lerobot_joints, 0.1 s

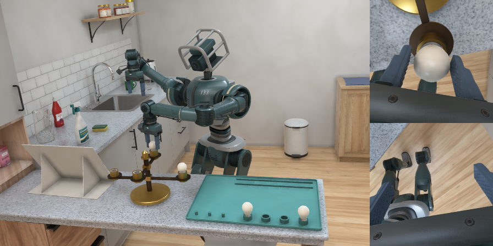R joints 154 55 -115 109 -48 107 -128, 330 -262 437, 0 0 -100, 0 -100 0, 110. L joints 93 12 -86 88 -86 94 81, 449 -11 215, -1 -1 -100, 10 -99 1, 53. Torso joints 429. Base. Camera 1530 1430 920, -64 -70 -32, -72 69 -9
{"right_j1.pos": 153.8, "right_j2.pos": 55.4, "right_j3.pos": -115.4, "right_j4.pos": 108.7, "right_j5.pos": -48.4, "right_j6.pos": 106.8, "right_j7.pos": -128.5, "right_grip.pos": 100, "left_j1.pos": 93.3, "left_j2.pos": 12.3, "left_j3.pos": -86.1, "left_j4.pos": 87.5, "left_j5.pos": -86.4, "left_j6.pos": 94.3, "left_j7.pos": 81.5, "left_grip.pos": 48, "t1.pos": 429.3, "forward.pos": 0.0, "left.pos": 0.0, "turn_left.pos": 0.0}

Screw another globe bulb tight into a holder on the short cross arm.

{"right_j1.pos": 153.8, "right_j2.pos": 55.4, "right_j3.pos": -115.4, "right_j4.pos": 108.7, "right_j5.pos": -48.4, "right_j6.pos": 106.8, "right_j7.pos": -128.5, "right_grip.pos": 100, "left_j1.pos": 93.8, "left_j2.pos": 12.1, "left_j3.pos": -86.8, "left_j4.pos": 87.5, "left_j5.pos": -86.2, "left_j6.pos": 94.1, "left_j7.pos": 108.9, "left_grip.pos": 48, "t1.pos": 429.3, "forward.pos": 0.1, "left.pos": 0.0, "turn_left.pos": 0.0}
